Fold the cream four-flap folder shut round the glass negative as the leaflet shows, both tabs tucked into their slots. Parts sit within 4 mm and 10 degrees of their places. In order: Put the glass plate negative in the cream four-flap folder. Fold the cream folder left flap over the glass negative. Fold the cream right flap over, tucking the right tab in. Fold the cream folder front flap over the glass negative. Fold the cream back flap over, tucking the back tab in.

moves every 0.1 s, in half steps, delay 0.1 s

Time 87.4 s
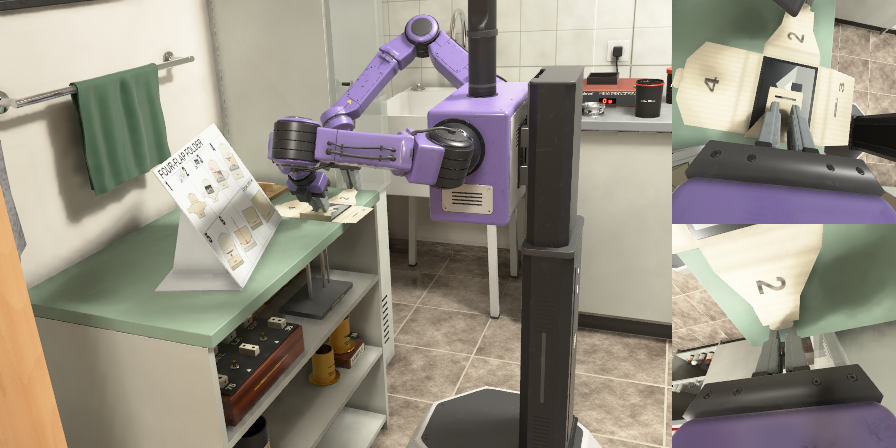C520 R501654724516594532411500545011e554554736 L479653681525581554590501457015e476582573

R495504493487500505500
R496506495487500505500
R496506495
R496506495
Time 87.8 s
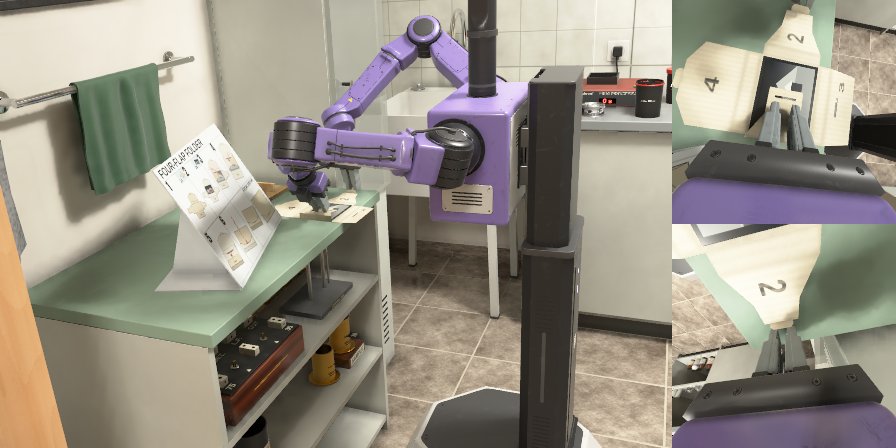C520 R501655723513596525411500545011e556555739 L479653681525581554590501457015e476582573

R493504494
R493502494
R493500494
R495502491
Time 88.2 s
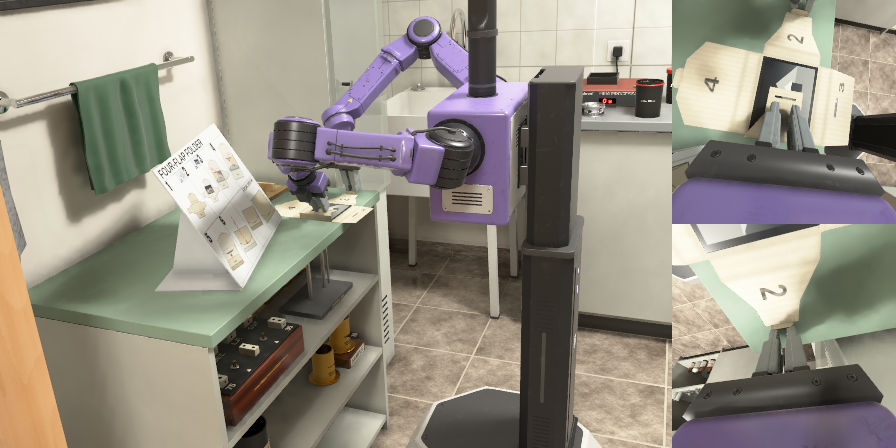C520 R500655722513596525411500545011e556556739 L479653681525581554590501457015e476582573

R495504491
R495506493
R496508495
R497510497
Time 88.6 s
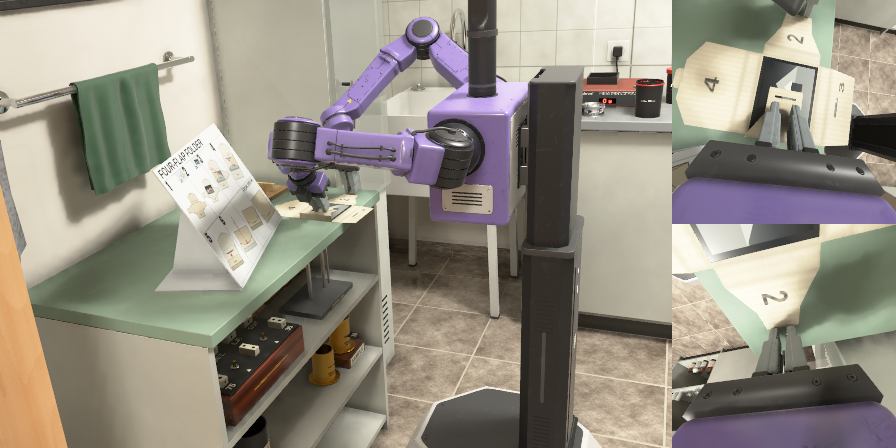C520 R499656721513596525411500545011e554556738 L479653681525581554590501457015e476582573

hold
R498504501
R500492504
R501482508497502503489
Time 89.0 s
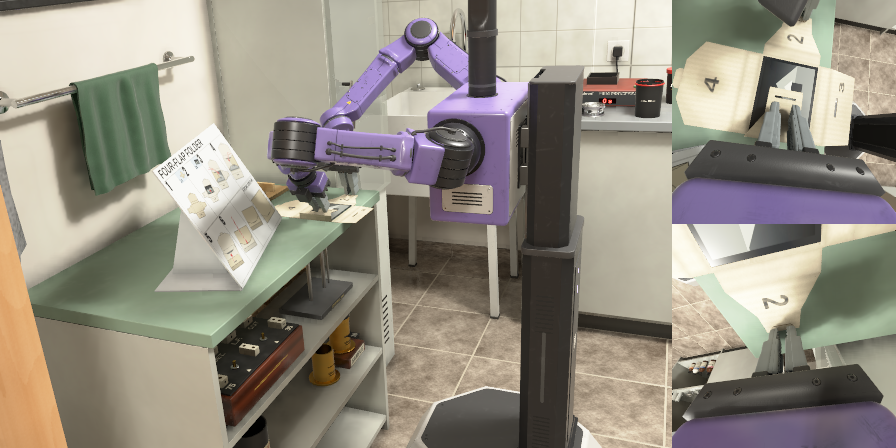C520 R499656721513596525411500545011e554556738 L479653681525581554590501457015e476582573

R503472514487518516500
R506470517477538528500
R504478516476562537500
R500490511481576539500
